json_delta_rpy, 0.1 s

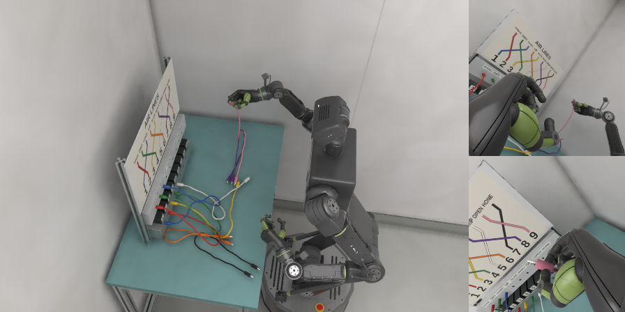R 470 -304 345, 55 81 -22, 80 -58 -14, 3, tips 17 33 106, 19 56 108, 7 45 63, -10 43 56, -22 42 51. L 209 180 250, 8 -99 9, -87 -11 -49, 17, tips 17 -25 106, 17 -69 108, 6 -44 75, -10 -40 66, -21 -39 59. Base. Camera 171 1127 1746, 13 -63 -77, -98 -18 -2

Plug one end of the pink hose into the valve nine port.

{"right": {"position": {"x": -0.4, "y": -6.5, "z": 18.8}, "rotation": {"roll": 1.6, "pitch": -2.2, "yaw": -0.2}, "grip": 0.00, "thumb": {"thumb_x": -0.2, "thumb_y": 2.0, "thumb_z": -1.0}, "index": {"index_x": 0.1, "index_y": -2.0, "index_z": -1.0}}}
